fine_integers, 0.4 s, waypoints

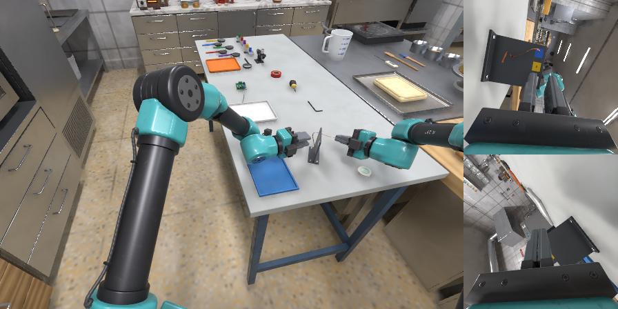R 783 -171 77, 57 76 -31, -47 0 -88, 0. L 712 -40 99, 58 -81 -1, 4 1 100, 16. Camera 48 24 625, 68 21 -70, 29 -96 0
78334,-17146,7739,-16433,9225,-1756,0,71186,-4013,9937,15196,5130,4563,1609

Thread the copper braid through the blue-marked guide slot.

78271,-19214,6310,-17110,11686,277,0,70504,-3755,10082,15181,5092,4550,1609
